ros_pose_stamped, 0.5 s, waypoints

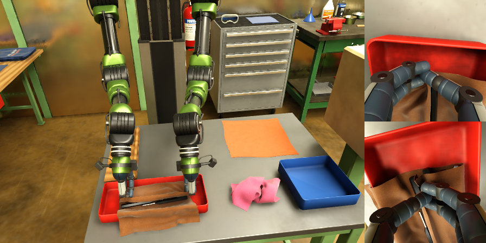R 750 -60 893, 9 0 -100, -100 -1 -9, 0, tips 0 0 141, 12 3 144, -12 3 144. L 720 148 875, -2 0 -100, 99 10 -2, 0, tips 0 2 141, 12 -2 144, -12 -7 145. Base. Camera 1353 162 1560, -84 -4 -54, -3 100 -4
right_pose: {position: {x: 0.7502, y: -0.0596, z: 0.8933}, orientation: {x: -0.711, y: 0.701, z: -0.032, w: 0.032}}
right_gripper: {position: 0.0000}
right_thumb: {thumb_x: 0.0000, thumb_y: 0.0001, thumb_z: 0.1406}
right_index: {index_x: 0.0115, index_y: 0.0033, index_z: 0.1441}
right_middle: {middle_x: -0.0115, middle_y: 0.0033, middle_z: 0.1443}
left_pose: {position: {x: 0.7198, y: 0.1482, z: 0.8749}, orientation: {x: -0.670, y: -0.742, z: 0.005, w: 0.007}}
left_gripper: {position: 0.0000}
left_thumb: {thumb_x: 0.0000, thumb_y: 0.0018, thumb_z: 0.1408}
left_index: {index_x: 0.0115, index_y: -0.0025, index_z: 0.1436}
left_middle: {middle_x: -0.0115, middle_y: -0.0072, middle_z: 0.1451}
base: {forward: 0.0000, left: 0.0000, turn_left: 0.000}

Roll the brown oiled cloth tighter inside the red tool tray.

right_thumb: {thumb_x: 0.0000, thumb_y: 0.0121, thumb_z: 0.1336}
right_index: {index_x: 0.0115, index_y: -0.0082, index_z: 0.1380}
right_middle: {middle_x: -0.0115, middle_y: -0.0086, middle_z: 0.1383}
left_pose: {position: {x: 0.7200, y: 0.1486, z: 0.8898}, orientation: {x: -0.670, y: -0.742, z: 0.005, w: 0.007}}
left_thumb: {thumb_x: 0.0000, thumb_y: -0.0105, thumb_z: 0.1338}
left_index: {index_x: 0.0115, index_y: 0.0069, index_z: 0.1393}
left_middle: {middle_x: -0.0115, middle_y: 0.0071, middle_z: 0.1383}
base: {forward: 0.0000, left: -0.0002, turn_left: 0.000}
